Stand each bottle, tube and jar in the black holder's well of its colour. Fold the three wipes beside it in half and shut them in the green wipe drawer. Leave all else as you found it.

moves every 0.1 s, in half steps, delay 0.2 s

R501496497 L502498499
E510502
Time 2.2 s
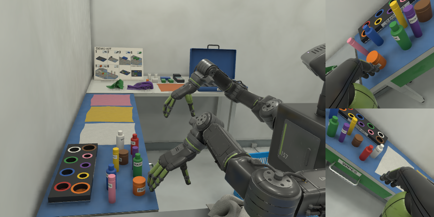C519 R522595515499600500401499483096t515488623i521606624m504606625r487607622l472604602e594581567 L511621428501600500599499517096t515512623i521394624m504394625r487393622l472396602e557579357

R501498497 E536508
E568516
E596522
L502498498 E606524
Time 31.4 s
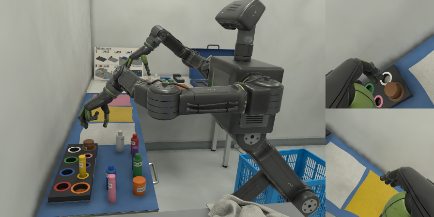C519 R471565577499600500401499483096t515488623i521606624m504606625r487607622l472604602e543551629 L442599489500600500599500517055t515488624i524418626m506418625r490460566l479461560e504554425

L577512522e500514502
Re500498500 L563526518
L540542512
L519552505
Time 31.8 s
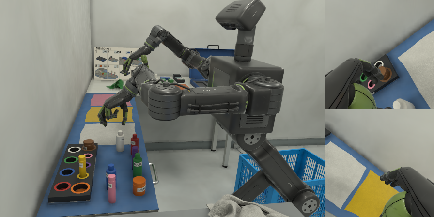C519 R471565577499600500401499483096t515488623i521606624m504606625r487607622l472604602e543552629 L459600494499600500599501517055t515488624i524418626m506418625r490460566l479461560e504554423

L506550501
L502544499
L502534499
L502526499
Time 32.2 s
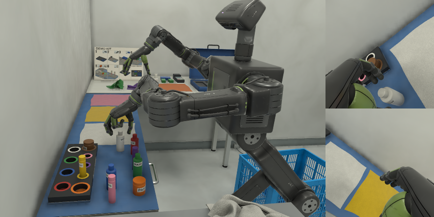C519 R471565577500600500401500483096t515488623i521606624m504606625r487607622l472604602e543551629 L462610496500600500599500517055t515488624i524418626m506418625r490460566l479461560e504559424

L502512499
L502504499
L502498499
hold
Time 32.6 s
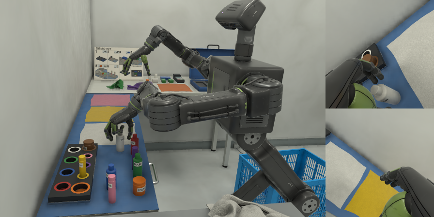C519 R471565577499600500401499483096t515488623i521606624m504606625r487607622l472604602e543551629 L462615496500600500599500517055t515488624i524418626m506418625r490460566l479461560e504562424

Lt500495500i500505500m501505500
L502494499
L502492499t500495500i500505500m500505500
Lt500496500i500505500m500505500
L502496499t500496500i500505500m500505500
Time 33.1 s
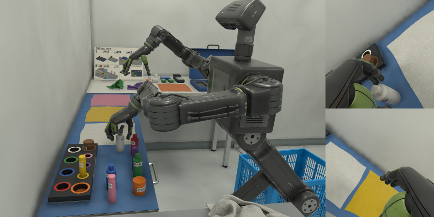C519 R471565577499600500401499483096t515488623i521606624m504606625r487607622l472604602e543551629 L462615496500600500599500517047t515484624i524423626m507423625r490460566l479461560e504562424

Lt500496500i500505500m500505500
Lt500496500i500506500m500505500
Lt500496500i500506500m500505500
Lt500496500i500506500m500505500
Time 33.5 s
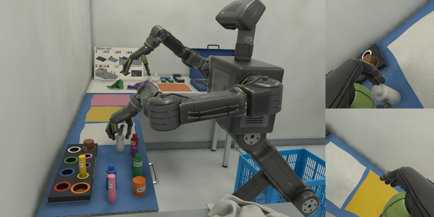C519 R471565577499600500401499483096t515488623i521606624m504606625r487607622l472604602e543551629 L462615496500600500599500517036t515480624i524429626m506429625r490460566l479461560e504562424

Lt500495500i500506500m500505500
Lt500498500i500506500m500505500
Lt500498499i500502499m500501499
Lt501492499i499503499m500502499r500500499l500500499
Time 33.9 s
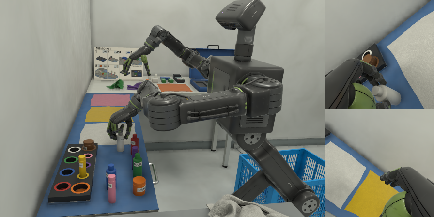C519 R471565577499600500401499483096t515488623i521606624m504606625r487607622l472604602e543551629 L462615496500600500599500517027t515477625i524435626m506434626r490460566l479461560e504562424

Lt501487497i499504498m500503498r500500497l500500497
Lt501486497i499505498m500504498l501500497
Li499507498m500506498r500500497
Li499508498r500500497l501499497
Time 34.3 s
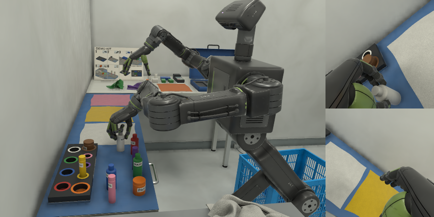C519 R471565577499600500401499483096t515488623i521606624m504606625r487607622l472604602e543551629 L462615496500600500599500517026t515475624i524435626m507434625r490460564l479461558e504562424

L502494499
L502480499m499506498r500500497l500500498
L502462499r500500497l500500498
L500446498
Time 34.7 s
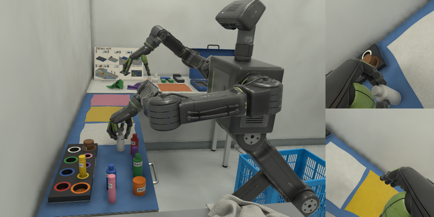C519 R471565577499600500401499483096t515488623i521606624m504606625r487607622l472604602e543551629 L463614496500600500599500517025t515475624i524435625m507435625r490460561l479460554e504562424

L499434498
L482436491r500499498l500499499e498472500
Re500498500 L461446484
L440468477
